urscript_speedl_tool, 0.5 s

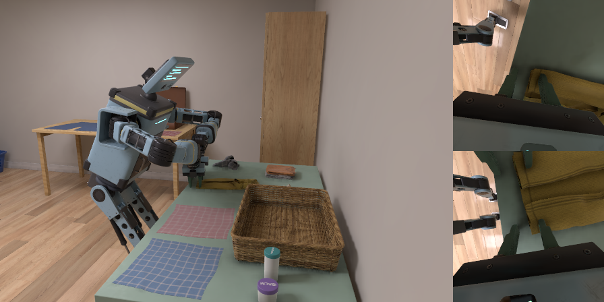R -154 603 1602, 5 96 28, 100 -4 -3, 38. L -154 603 1712, -5 98 -21, 100 4 -4, 40. Base. Camera 622, 0 25 97, 100 -1 0

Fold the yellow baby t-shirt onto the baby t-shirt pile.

speedl(in_tool([0.001, 0.000, 0.009, 0.00, 0.00, 0.00]), a=5) # right
rq_move(166) # right
speedl(in_tool([-0.001, 0.000, 0.006, 0.00, 0.00, 0.00]), a=5) # left
rq_move(161) # left
set_base([0.000, 0.000, 0.000])
